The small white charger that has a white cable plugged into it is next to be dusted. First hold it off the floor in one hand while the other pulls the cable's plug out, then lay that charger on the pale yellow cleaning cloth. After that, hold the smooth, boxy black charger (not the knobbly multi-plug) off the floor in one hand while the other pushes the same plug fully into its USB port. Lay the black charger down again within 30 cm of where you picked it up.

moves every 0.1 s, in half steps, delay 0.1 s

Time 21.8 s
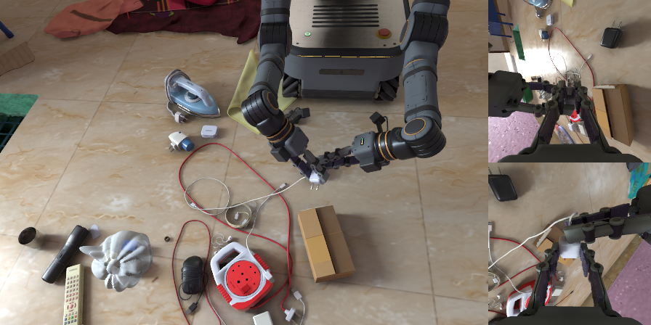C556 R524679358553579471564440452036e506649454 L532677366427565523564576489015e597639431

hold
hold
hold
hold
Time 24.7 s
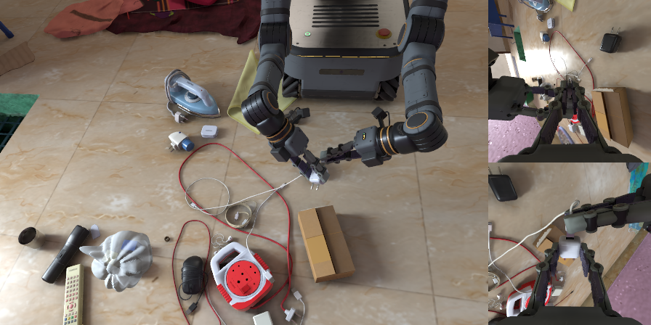C556 R524679358553579471564440452036e506649454 L533676369427565523564576489006e597643434

L512492524
L514492528
L512494524
L510496520
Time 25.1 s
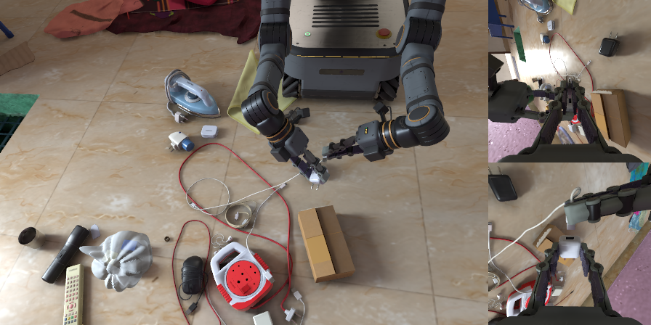C556 R524679358553579471564440452036e506649454 L536675373427565523564576489006e598648438

hold
L502498507
hold
hold
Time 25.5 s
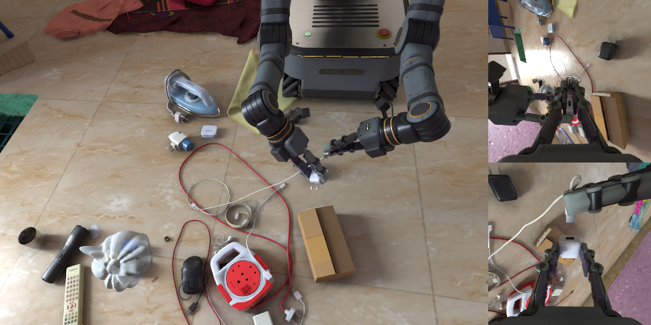C556 R524679358553579471564440452036e506649454 L536675374427565523564576489006e598649439

hold
hold
hold
hold
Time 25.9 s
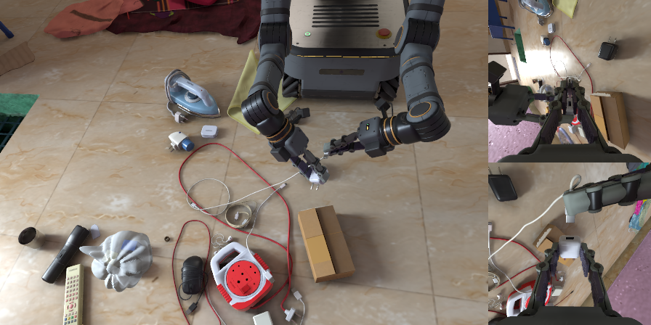C556 R524679358553579471564440452036e506649454 L536675374427565523564576489006e598649439

hold
hold
hold
R482510507
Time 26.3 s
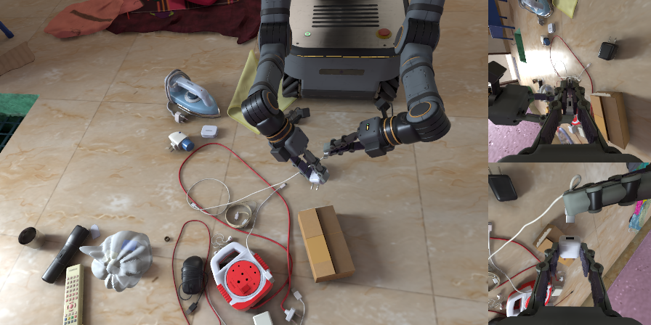C556 R524679358553579471564440452036e506649454 L536675374427565523564576489006e598649439

R463522513500498500500
R435534524497486500500
R416536532495472504500
R407524541489454504500
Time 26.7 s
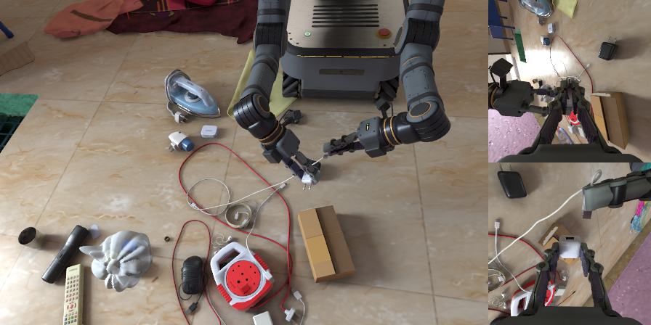C556 R516683361555579473567439457036e500650456 L536675374427564523564576489006e598649439

R407510548484440505500
R410496561478430503500
R415494571472428504500 L501498498
R422496584468428506500 L502498484493496500500
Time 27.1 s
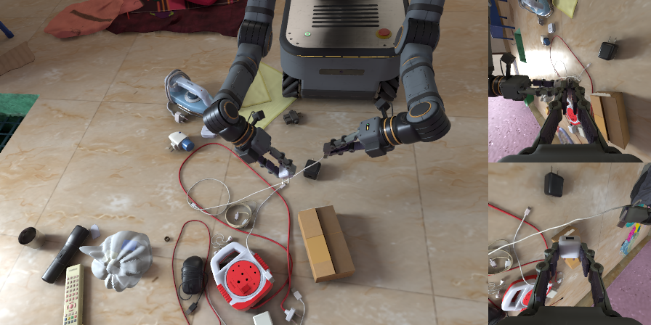C556 R501684370560578484578438490036e489648457 L536675374427564523564576489006e598649439

R433502594464430508500 L502498464488490499500
R444510606463430513500 L504498444483484500500
R455516614462430514500 L505498429478482499500
R467520618461432516500 L506498422476480499500
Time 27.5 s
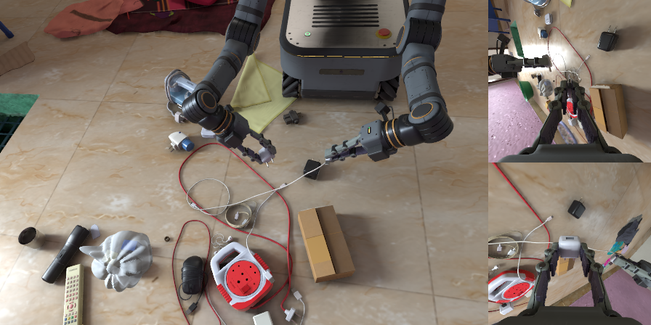C556 R491686386560580491577446533036e481652468 L537675367426566514565575488006e599648437

R476522619462432517500 L506498418474478498500
R483520620464430518500 L506498418474478498500
R488518620467430518500 L506496418476476499500
R491516620470428520500 L508496419476478499500
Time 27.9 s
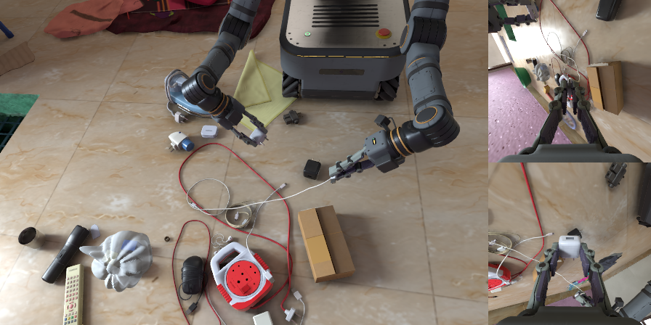C556 R487689405554584496562464570036e474658485 L537675353426567496567573485006e599645434

R493518620473428520500 L508498419474478498500
R497522618476426522500 L508496419473478500500
R499530616478426523500 L506498418473476500500
R500540614479426525500 L506496418473476500500
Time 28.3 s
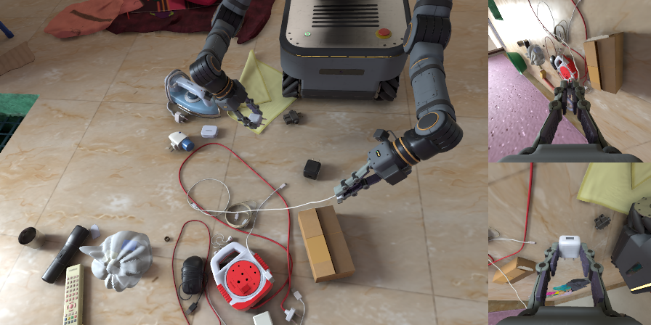C556 R486692422545589501536480591036e469658498 L538675342428566481569570483006e600642432

R500552614481426523500 L507498420476478499500
R498566613482426521500 L506496428477480498500
R497578608483428520500 L506498438481482499500
R496588599484432518500 L505498459486486499500
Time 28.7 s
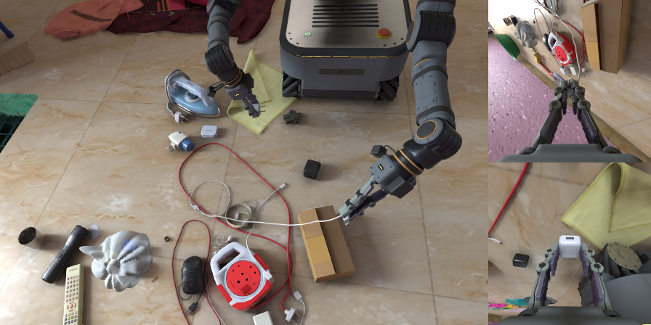C556 R485703442529595507492495600036e465654519 L539675328432563463571568483006e599636428

R497592585485442516500 L504498478
R497592558490460510500
R497584530495478506500
R499570512
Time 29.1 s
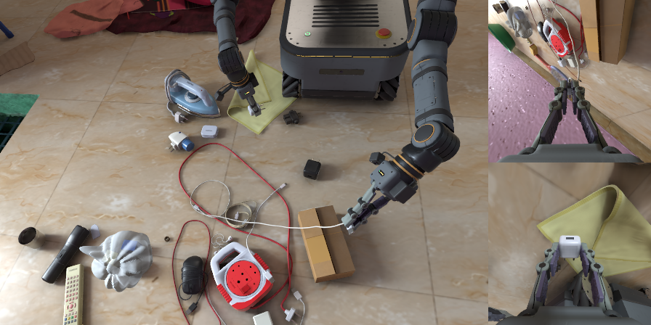C556 R485718453521597508467500594036e470655530 L540674325433561458572567483006e599636427

R499552504499498502520
R499530502
hold
R500502500
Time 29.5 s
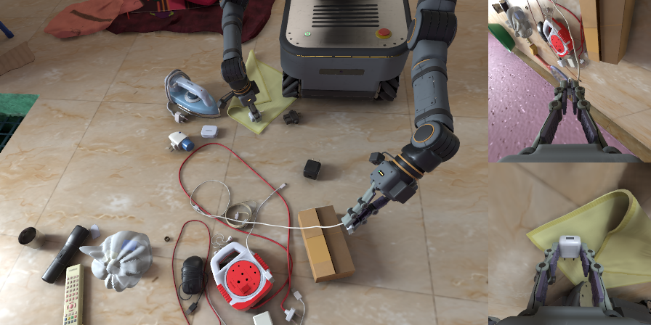C556 R484725453520598507466500594042e475658530 L540675325433561458572567483006e599636427

hold
hold
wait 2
R500476500
R500450497500498500504
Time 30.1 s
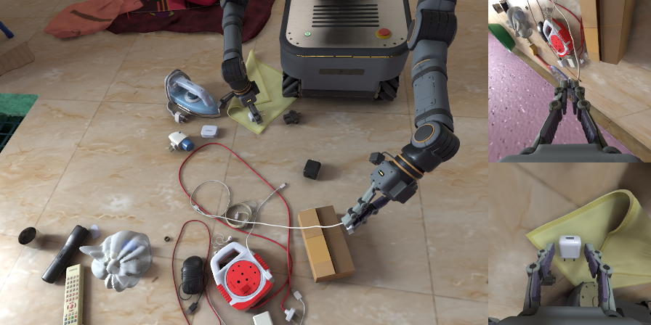C556 R484725453520598507466500594056e475658530 L540675325433561458572567483006e599636427

R495422476498494496500
R490410453496490489508
R482414417493484482500
R475428392491480476507
